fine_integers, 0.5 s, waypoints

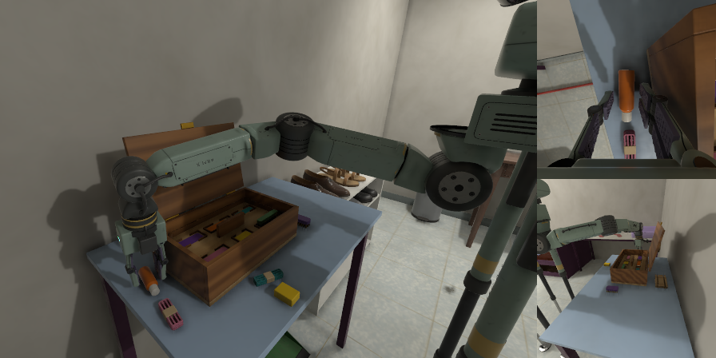R 716 458 36, 13 -3 -99, -19 -98 0, 41. Base. Camera 218 648 456, 58 -73 -36, -77 -63 3
71578,45766,3632,31045,-2928,2068,4106,0,0,0

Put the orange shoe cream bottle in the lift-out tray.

71664,45768,2581,31151,-2943,2099,1606,-7,-1,0
